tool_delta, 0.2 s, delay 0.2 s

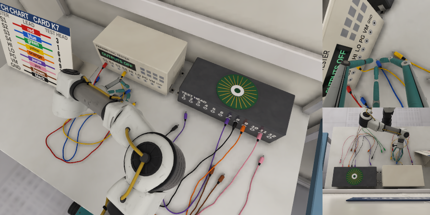R -161 682 427, 43 69 59, -41 73 -55, 24, tips 0 -18 200, 17 10 199, -15 9 200. Base. Camera 724, 0 89 45, 100 0 0

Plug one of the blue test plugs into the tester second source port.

R492510525501508507485t500504499i494497498m505498499 B500500500
